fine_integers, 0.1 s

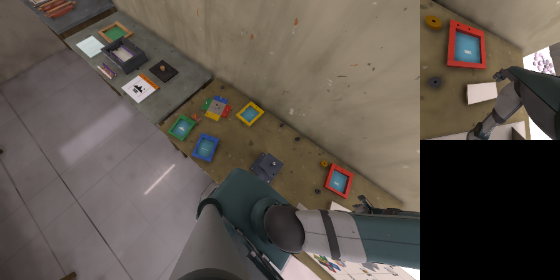R 394 -377 892, -33 13 -93, 76 -54 -35, 96, tips 15 -24 116, 21 118 117, 4 118 118. Base. Camera -18 210 1702, 27 24 -93, 66 -75 0
39424,-37716,89205,-25176,-13260,3455,9600,1510,-2425,11631,2114,11764,11669,398,11811,11787,0,0,0

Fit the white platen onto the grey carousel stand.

39829,-38275,88552,-26505,-11712,2355,9600,1500,-2454,11616,2103,11713,11722,399,11882,11797,-4,0,-3
